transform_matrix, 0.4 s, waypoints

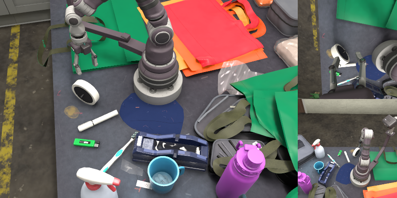R 143 -178 133, 0 0 -100, -94 34 0, 46. Camera 562 309 777, -51 -32 -80, -53 85 0
matrix: -0.344 -0.939 -0.004 0.143 -0.939 0.344 -0.002 -0.178 0.003 0.003 -1.000 0.133; gripper: 0.046

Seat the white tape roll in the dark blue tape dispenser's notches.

matrix: 0.035 -0.999 -0.001 0.181 -0.999 -0.035 0.003 -0.169 -0.003 0.001 -1.000 0.129
